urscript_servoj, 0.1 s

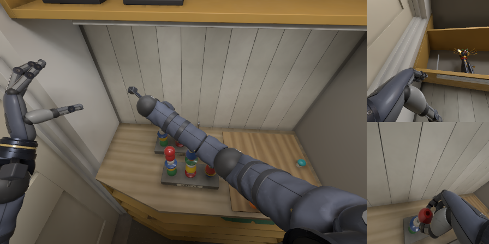R joints 46 -1 -44 70 -8 -93 97, 667 -53 241, 24 17 -96, 58 -82 0, 23, tips 15 19 124, 15 70 125, 6 45 63, -10 42 56, -22 42 51. L joints 4 34 -4 132 -11 -10 89, 517 183 554, 72 -69 -3, -41 -39 -82, 96, tips 15 12 123, 21 -106 124, 4 -106 125, -13 -107 122, -28 -104 102. Torso joints 896. Camera 127 -19 787, 66 -17 -73, -25 -97 0
servoj([0.8065, -0.0130, -0.7606, 1.2260, -0.1428, -1.6257, 1.6861]) # right
rq_move(193) # right
set_thumb([0.015, 0.019, 0.124]) # right
set_index([0.015, 0.070, 0.125]) # right
set_middle([0.006, 0.045, 0.063]) # right
set_ring([-0.010, 0.042, 0.056]) # right
set_little([-0.022, 0.042, 0.051]) # right
servoj([0.0622, 0.5890, -0.0772, 2.2967, -0.1940, -0.1789, 1.5463]) # left
rq_move(0) # left
set_thumb([0.015, 0.012, 0.123]) # left
set_index([0.021, -0.106, 0.124]) # left
set_middle([0.004, -0.106, 0.125]) # left
set_ring([-0.013, -0.107, 0.122]) # left
set_little([-0.028, -0.104, 0.102]) # left
set_torso([0.896])

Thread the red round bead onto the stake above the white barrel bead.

servoj([0.8180, -0.0238, -0.7584, 1.1863, -0.1434, -1.6020, 1.6882]) # right
rq_move(233) # right
set_thumb([0.016, 0.037, 0.121]) # right
set_index([0.017, 0.052, 0.120]) # right
set_ring([-0.010, 0.042, 0.057]) # right
set_little([-0.021, 0.042, 0.051]) # right
